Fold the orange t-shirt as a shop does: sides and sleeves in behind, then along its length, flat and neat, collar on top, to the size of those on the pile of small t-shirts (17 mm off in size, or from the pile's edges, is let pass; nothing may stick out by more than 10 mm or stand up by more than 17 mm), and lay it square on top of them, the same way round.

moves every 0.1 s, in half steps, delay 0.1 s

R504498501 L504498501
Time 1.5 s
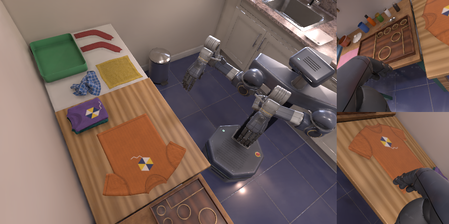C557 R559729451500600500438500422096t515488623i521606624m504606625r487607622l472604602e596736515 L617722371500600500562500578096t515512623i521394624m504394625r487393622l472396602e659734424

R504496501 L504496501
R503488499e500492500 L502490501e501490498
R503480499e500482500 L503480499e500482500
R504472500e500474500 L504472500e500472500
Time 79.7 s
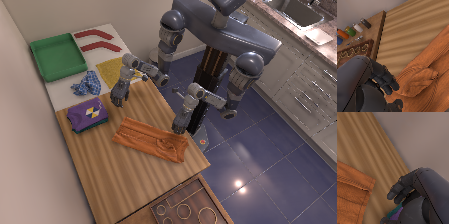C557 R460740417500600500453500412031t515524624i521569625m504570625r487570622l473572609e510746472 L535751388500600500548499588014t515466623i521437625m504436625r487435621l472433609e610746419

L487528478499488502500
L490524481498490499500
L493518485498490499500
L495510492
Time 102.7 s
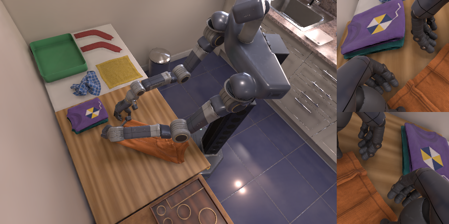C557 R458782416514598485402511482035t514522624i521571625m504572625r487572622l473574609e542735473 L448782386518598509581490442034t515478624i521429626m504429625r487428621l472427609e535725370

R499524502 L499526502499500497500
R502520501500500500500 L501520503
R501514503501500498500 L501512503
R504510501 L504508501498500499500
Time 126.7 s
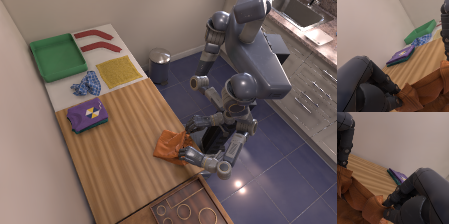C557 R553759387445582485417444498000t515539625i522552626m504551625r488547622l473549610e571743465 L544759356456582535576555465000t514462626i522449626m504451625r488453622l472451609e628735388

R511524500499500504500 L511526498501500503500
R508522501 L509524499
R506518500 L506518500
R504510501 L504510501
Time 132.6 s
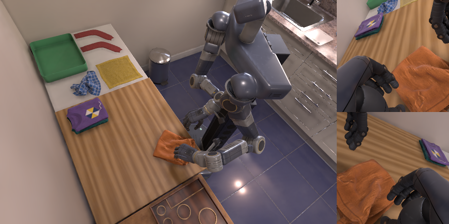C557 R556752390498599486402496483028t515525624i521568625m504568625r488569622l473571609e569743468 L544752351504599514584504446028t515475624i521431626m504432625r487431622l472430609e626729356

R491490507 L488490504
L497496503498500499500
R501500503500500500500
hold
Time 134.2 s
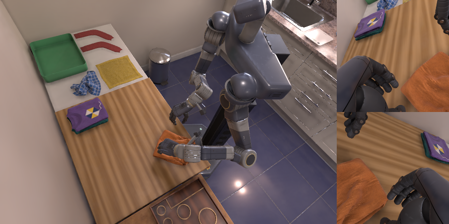C557 R537753399507599485402505482031t515524624i521570625m504569625r488570622l473573609e569745476 L523750356507599510583500445031t515476624i521430626m504430626r487429622l472428609e610729341

R464504521499500497500 L462498509499500504500
R468504518499500497500 L467498509
R473504515 L471500508
R479502511 L478500507
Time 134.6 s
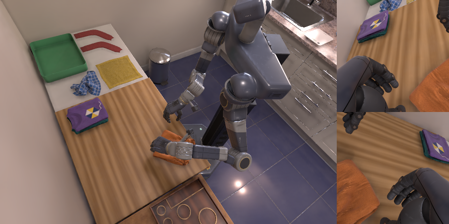C557 R530754402510598485402507482031t515524624i521570625m504569625r488570622l473573609e569745478 L516750357506599510583500445031t515476624i521430626m504430626r487429622l472428609e605728338

R488500508 L488498504
hold
R504500501498500499500
R504500501 L503498503
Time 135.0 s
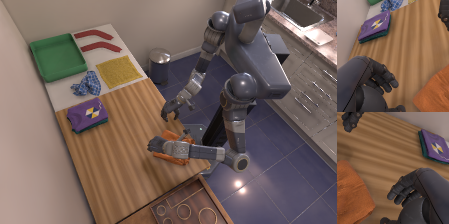C557 R527754403509598485402507482031t515524624i521570625m504569625r488570622l473573609e569745479 L513750358506599509583500445031t515476624i521430626m504430626r487429622l472428609e602728337

hold
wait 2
L504498501498500499500
hold
hold
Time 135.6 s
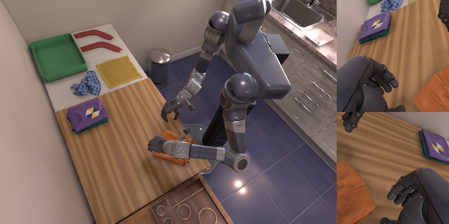C557 R528754403510598484402507482031t515524624i521570625m504569625r488570622l473573609e569746479 L513750358506599509583500445031t515476624i521430626m504430626r487429622l472428609e602728337

hold
L501500503
L504502501502498501500
L506506502504494500500
L507510503508488497500
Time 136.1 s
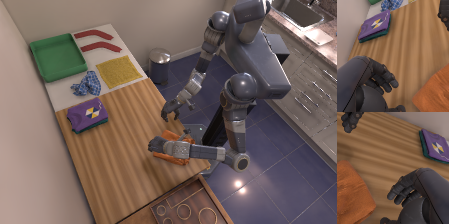C557 R528754403510598484402507482031t515524624i521570625m504569625r488570622l473573609e569746479 L514751358506599510584501446031t515476624i521430626m504430626r487429622l472428609e602728337

L510512502510484495500
L511516504514482497500e520510520
L512520507517478496500e525512524
L512522507519474494500e524514533
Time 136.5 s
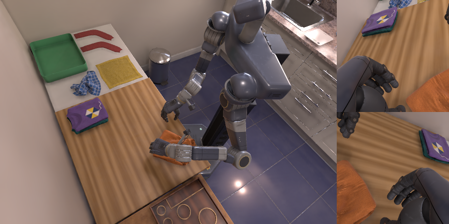C557 R528754403510598484402507482031t515524624i521570625m504569625r488570622l473573609e569746479 L516754358507598520590502457031t515476624i521430626m504430626r487429622l472428609e606730341

L510522508524470494500e523516541
L507522511526468495500e523518547
L505522515527466495500e521520551
L501520515530464494500e517520556
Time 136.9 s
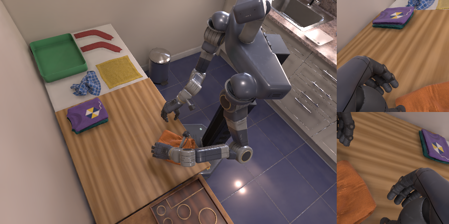C557 R528754403510598484402507482031t515524624i521570625m504569625r488570622l473573609e569746479 L517760361503591542599504484031t515476624i521430626m504430626r487429622l472428609e612735353

L497516518531466497500
L493512523529470498500e503522565
L489508530526474499500e492524567
R501498503 L484504537523482500500e483522568
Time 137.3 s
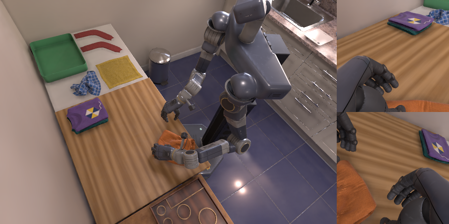C557 R528754403510598484402507482031t515524624i521570625m504569625r488570622l473573609e569746479 L515763367492579561600503509031t515476624i521430626m504430626r487429622l472428609e613740368

L481496544518492503500e468522567
L476488547511502506500e454522564
L470476544505510510500e442520557
L466466539497516514500e431516547
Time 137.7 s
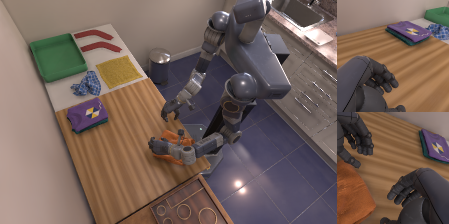C557 R528754403510598484402507482031t515524624i521570625m504569625r488570622l473573609e569746479 L509760377489571569599506510031t515476624i521430626m504430626r487429622l472428609e604745382

L464458527490518515500e425512536
L463452512487516517500
L463448497484516515500e419504510
L468446484477514515500e419500499
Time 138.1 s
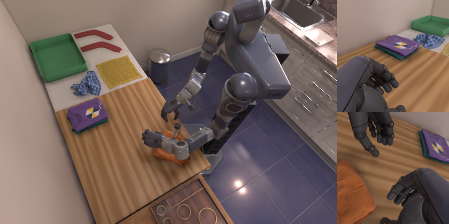C557 R527754403510598484402507482031t515524624i521570625m504569625r488570622l473573609e569746479 L501752380489575565598517497031t515476624i521430626m504430626r487429622l472428609e591747387

L472444468473512515500e422496486
L476446463472512513500e428492475
L484450453470508510500e437488468
L491452450471506508500e446486462
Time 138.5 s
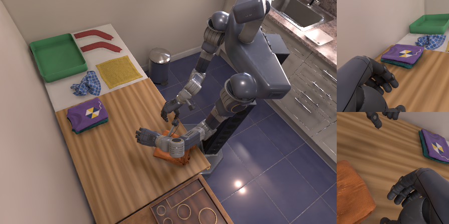C557 R527754403510598484402507482031t515524624i521570625m504569625r488570622l473573609e569746479 L494739370485587547595526482031t515476624i521430626m504430626r487429622l472428609e571745383

L496456449473506505500e452486458
L500460449471504502500e459484457
L506464451474502501500e469484458
L509468454477500500500e476486461
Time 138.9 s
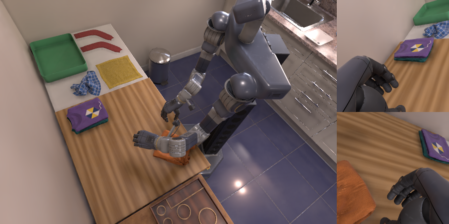C557 R528754403510598484402507482031t515524624i521570625m504569625r488570622l473573609e569746479 L493731359484594530594524475031t515476624i521430626m504430626r487429622l472428609e563743376

L509474460478500500500e481486465
L510478467481500499500e487488472
L509484476485500499500e490490477
L506488483492500499500e494492483
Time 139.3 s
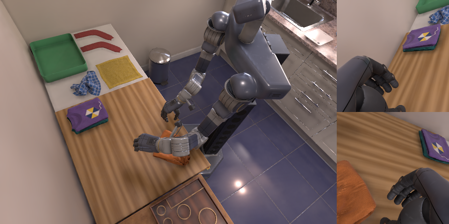C557 R528754403510598484402507482031t515524624i521570625m504569625r488570622l473573609e569746479 L495726350485598515594519471031t515476624i521430626m504430626r487429622l472428609e559740368

L505492493496500499500
hold
hold
hold
hold
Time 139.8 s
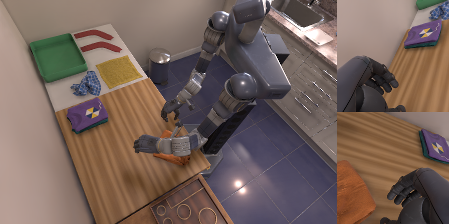C557 R528754403510598484402507482031t515524624i521570625m504569625r488570622l473573609e569746479 L496725348486598512594517471031t515476624i521430626m504430626r487429622l472428609e558739366

R498502499 L507512509499506497500
R497504497501502498500 L513526516500512494500
R495506496501502496500 L516534521501514492500
R493506495500502496500 L516538521500514489500
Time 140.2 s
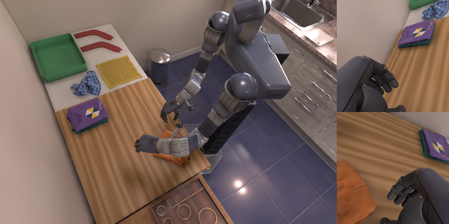C557 R527755403511598485402508483031t515524624i521570625m504569625r488570622l473573609e569745478 L497729350490599513593514465031t515476624i521430626m504430626r487429622l472428609e560740367

R491508495 L517542523500514489500
R491510495499502497500 L518544526498514489500
R493512495500502496500 L518546526499516487500
R491516495500502496500 L519550524499516487500
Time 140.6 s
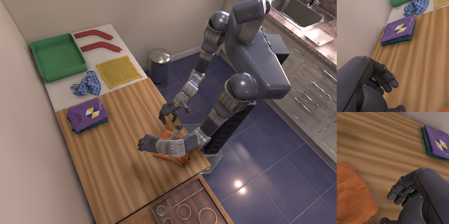C557 R525758401514598484402511484031t515524624i521570625m504569625r488570622l473573609e568745477 L502741355502599513588505453031t515476624i521430626m504430626r487429622l472428609e565742370

R491518495500502496500 L516552525498516489500
R491518495500502496500 L516552525498514489500
R492520493499502497500 L515552523496514488500
R492522493499502497500 L513552522496514488500
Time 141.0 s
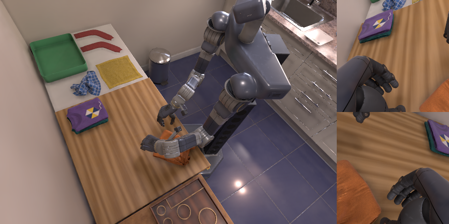C557 R523762399517597484402514485031t515524624i521570625m504569625r488570622l473573609e567745476 L505751360511599511583497445031t515476624i521430626m504430626r487429622l472428609e569744373

R494522493500502496500 L513552522496510488500
R495524492500504496500 L512552519495508490500
R494528493501504496500 L511552517495508490500
R494530493501502496500 L509552516493508489500
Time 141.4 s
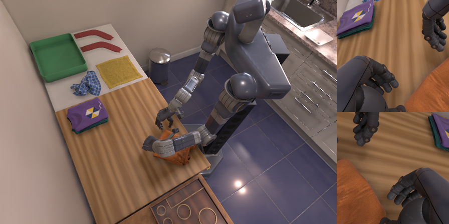C557 R521767397520597483402518488031t515524624i521570625m504569625r488570622l473573609e566745476 L508764364521598506578487438031t515476624i521430626m504430626r487429622l472428609e573745376

R495532492500502496500 L507548515493508491500
R496534494 L506544513494506493500
R499532497501502498500 L503540508497502497500
R500530500501500498500 L503534503499500497500
